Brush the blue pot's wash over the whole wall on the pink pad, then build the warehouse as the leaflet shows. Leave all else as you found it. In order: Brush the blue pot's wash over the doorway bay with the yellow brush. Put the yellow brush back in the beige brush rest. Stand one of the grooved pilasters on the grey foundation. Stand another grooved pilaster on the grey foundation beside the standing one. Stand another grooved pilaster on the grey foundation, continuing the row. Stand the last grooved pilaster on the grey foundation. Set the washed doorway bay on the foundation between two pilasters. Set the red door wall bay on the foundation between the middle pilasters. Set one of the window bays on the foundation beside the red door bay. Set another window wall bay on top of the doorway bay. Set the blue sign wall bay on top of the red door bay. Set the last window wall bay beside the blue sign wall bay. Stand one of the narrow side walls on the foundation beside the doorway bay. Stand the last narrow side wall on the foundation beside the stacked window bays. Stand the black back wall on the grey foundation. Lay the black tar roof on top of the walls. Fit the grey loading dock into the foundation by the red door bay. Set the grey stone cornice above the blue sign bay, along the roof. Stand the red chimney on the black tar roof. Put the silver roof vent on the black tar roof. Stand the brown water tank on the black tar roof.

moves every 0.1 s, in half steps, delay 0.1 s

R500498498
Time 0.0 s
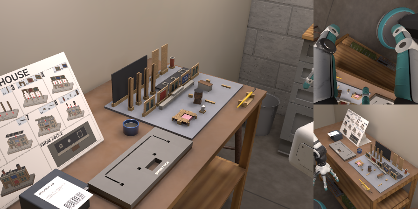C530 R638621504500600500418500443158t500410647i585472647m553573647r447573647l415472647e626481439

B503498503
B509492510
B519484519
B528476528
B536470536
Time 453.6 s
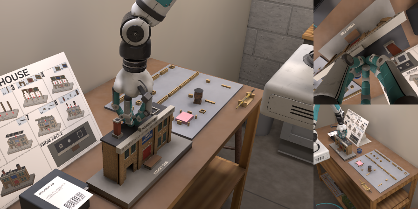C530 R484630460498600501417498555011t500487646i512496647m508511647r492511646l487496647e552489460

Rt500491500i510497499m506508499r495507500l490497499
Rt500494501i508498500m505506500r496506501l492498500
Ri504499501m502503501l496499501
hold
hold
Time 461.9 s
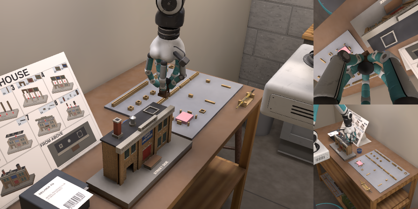C530 R503618490499600509414495551025t500480646i519494646m513517646r487517646l480494646e569479468

R469514440
R481516461
R493510482
R501502496
hold
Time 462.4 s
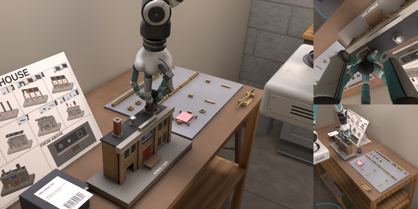C530 R497621478499600510416494554025t500480646i519494646m513517646r487517646l480494646e564481465

hold
hold
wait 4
R503498502500502500500
R505500504500504500500
hold
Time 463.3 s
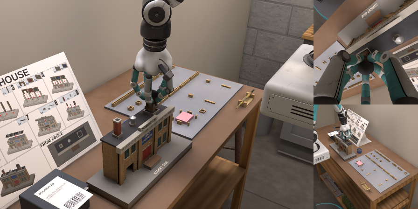C530 R497621478499600509416494554025t500480646i519494646m513517646r487517646l480494646e563481465

R503502502
R502504501
R503504500
R503504500
R504502498
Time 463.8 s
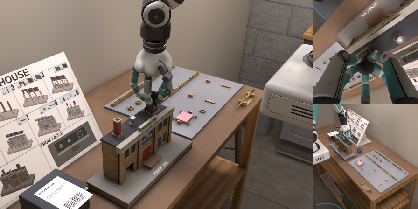C530 R497622478500600509417494555025t500480646i519494646m513517646r487517646l480494646e562482465

R504502501494500501500
R502502507484500498500
R502502511482500497500
R500500507490500497500
hold
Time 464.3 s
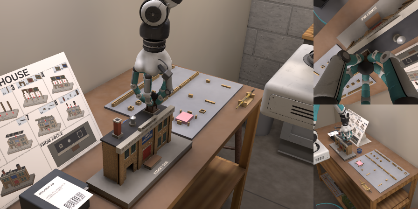C530 R497623479501600500417501555025t500480646i519493646m513517646r487517646l480494646e561483468

hold
hold
hold
R503500502t500510495i486505493m491489493r509488493l515505492
R503502502t500504498i494502497m496495497r504495497l506502497
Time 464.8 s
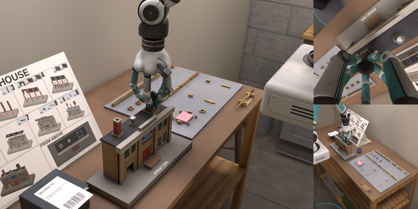C530 R497623479501600500417501555025t500480646i519494646m513517646r487517646l480494646e561483468

Rt500499500i500499500m501500500r500501500l499500500
hold
Rt500499500i501500500m500501500r500501500
Rm500501500r499500500l499500500
Rt500498500i502500500m501502500r499502500l498499500
Rt500494500i506498500m503505500r496505500l494498500
R503494500t500490500i510497500m505508500r494508500l491497500
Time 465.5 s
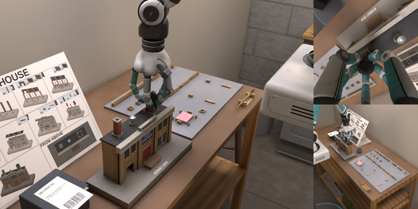C530 R497624479501600500417501555033t500476646i523492647m515520647r485520646l477493647e561483468

R503488500t500489500i511497500m506509500r493509500l490497500
R504478501r496506500
R504468501
R507452500l498499500
R514438498
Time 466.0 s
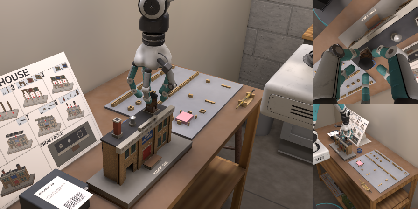C530 R497617479501600500417501555054t500465646i533489647m521529647r479528646l467490647e566480467

R538428493
R561426488
R576434484
R582446483
R568462485
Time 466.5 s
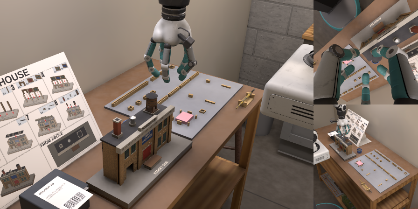C530 R513599476501600500417501555054t500465646i534489647m521529647r479529646l467489647e589471463

R547474490
R522488497
R507496500
hold
hold
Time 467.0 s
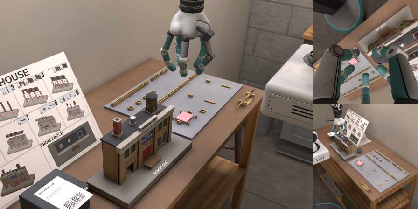C530 R519596474501600500417501555054t500465646i534489647m521529647r479529646l467489647e597470461

hold
hold
hold
hold
hold
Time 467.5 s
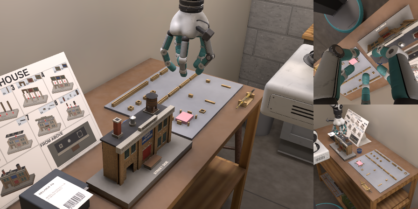C530 R519596474501600500417501555054t500465646i534489647m521529647r479529646l467489647e597470461

hold
hold
hold
hold
hold
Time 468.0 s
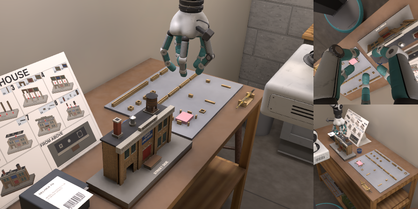C530 R519596474501600500417501555054t500465646i534489647m521529647r479529646l467489647e597470461

done
